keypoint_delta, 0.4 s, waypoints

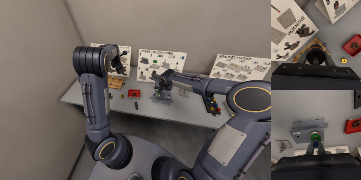R 197 547 445, 8 94 33, -98 0 21, 13. L -140 485 625, 1 94 35, 55 29 -78, 52. Base. Camera 666, 0 77 64, 100 0 0

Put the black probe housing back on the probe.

R501500500527501494471501506 L500500500494496508506502492 B500500500
